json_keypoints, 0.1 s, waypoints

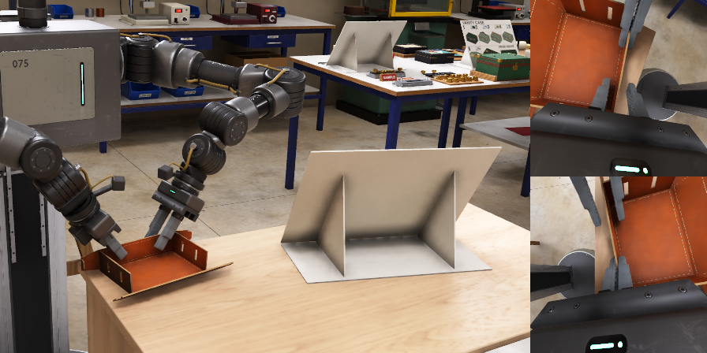R 464 1 882, -2 57 -82, 100 5 1, 2. L 458 88 885, 3 -57 -82, -100 -5 0, 30. Base. Camera 1668 -598 1514, -74 59 -32, 61 79 6
{"right": {"points": [466.4, -68.1, 980.6, 452.5, 0.3, 882.3, 474.8, 1.4, 882.5]}, "left": {"points": [454.1, 157.4, 983.5, 432.6, 87.2, 885.4, 482.9, 89.7, 885.4]}, "base": [0.0, 0.0, 0.000]}

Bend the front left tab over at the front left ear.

{"right": {"points": [466.7, -67.3, 981.2, 452.9, 0.4, 882.6, 473.4, 1.4, 882.5]}, "left": {"points": [454.7, 161.8, 994.3, 432.5, 91.3, 896.5, 482.8, 93.7, 896.4]}}
